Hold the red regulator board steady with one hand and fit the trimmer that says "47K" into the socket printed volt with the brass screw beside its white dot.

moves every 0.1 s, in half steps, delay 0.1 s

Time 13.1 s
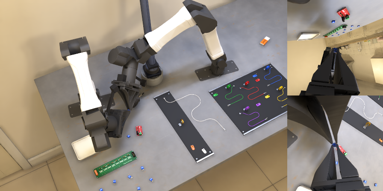C555 R480756415555571543582460460009 L479754417479550416583464458008

hold
hold
R500492498501500498500 L501502504
R495484495 L502500508
R488482495496494499500 L508498506506506499500
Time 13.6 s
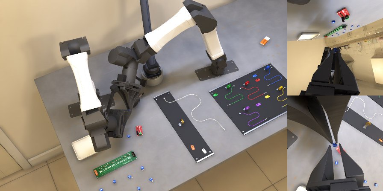C555 R480756415556571543582460459021 L479754417479550416583464458008

R483488498486486503500 L521498501512512499500
R481498505479476507500 L530498497516518500500
R478506510472470511500 L533500492519522502500
R476512510468466514500 L529504491521526503500
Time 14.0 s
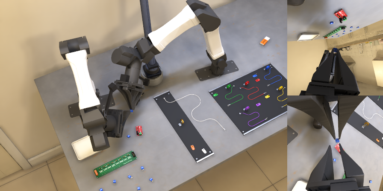C555 R479754414553574542584458466021 L483753416476553418582467454008

R476516510466466514500 L522504490520530505500
R477518508465466517500 L518504489520532507500
R479520507463468517500 L514502490518532508500
R479520505461468518500 L512500491516532508500
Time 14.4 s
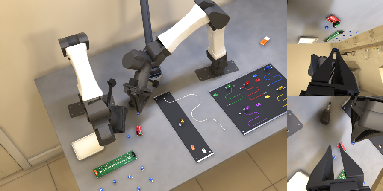C555 R477755416543582538590459486021 L489754414468560426578472444008

R479522505459466518500 L512500491517534510500
R479524505459466518500 L512502491517534510500
R479524505457466519500 L512502491517536510500
R478524503455466519500 L512502491517536510500
